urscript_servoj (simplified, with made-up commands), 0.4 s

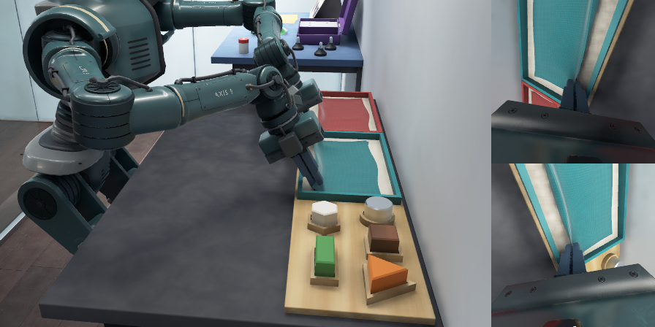R joints 84 60 -89 112 61 -70 -33, 524 -266 33, 49 0 -87, 87 0 49, 2. L joints 92 5 -99 88 63 -79 -2, 521 -56 33, 49 -1 -87, -87 -1 -49, 2. Torso joints 322. Base. Camera 517 -1148 482, -13 89 -43, 99 14 -1
right: servoj([1.4621, 1.0507, -1.5469, 1.9517, 1.0684, -1.2223, -0.5814])
right: rq_move(250)
left: servoj([1.6095, 0.0893, -1.7201, 1.5359, 1.0955, -1.3749, -0.0362])
left: rq_move(250)
set_torso([0.322])
set_base([0.000, 0.000, 0.0000])

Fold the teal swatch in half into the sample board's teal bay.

right: servoj([1.4684, 1.0560, -1.5420, 1.9606, 1.0755, -1.2315, -0.5821])
right: rq_move(217)
left: servoj([1.6157, 0.0904, -1.7142, 1.5452, 1.1005, -1.3842, -0.0327])
left: rq_move(217)
